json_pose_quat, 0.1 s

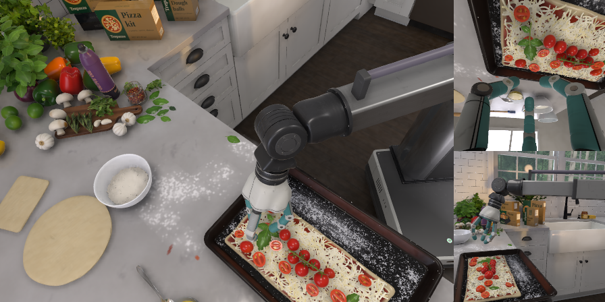R 358 -841 127, 33 -20 -92, 84 51 19, 39, tips 0 -28 147, 24 14 146, -24 14 147. Camera 571 -828 765, -54 -11 -84, 1 99 -14
{"arm": {"position": [0.358, -0.841, 0.127], "rotation": [0.194, 0.496, 0.847, -0.003], "gripper": 0.039, "thumb": [0.000, -0.028, 0.147], "index": [0.024, 0.014, 0.146], "middle": [-0.024, 0.014, 0.147]}}

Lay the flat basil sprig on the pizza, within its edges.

{"arm": {"position": [0.357, -0.841, 0.153], "rotation": [0.185, 0.496, 0.848, -0.003], "gripper": 0.040, "thumb": [0.000, -0.027, 0.147]}}
